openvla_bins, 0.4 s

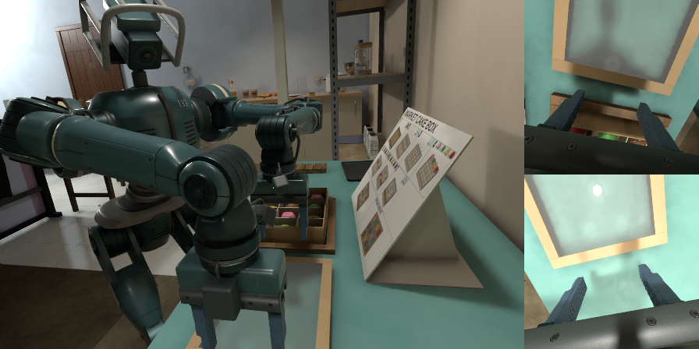R -23 203 369, 9 95 29, 97 -2 -25, 75. L 43 120 643, 8 96 28, -97 1 24, 75. Base. Camera 373, -9 -95 -29

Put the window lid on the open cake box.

130 152 137 128 128 128 174 131 149 134 128 128 128 175 128 128 128
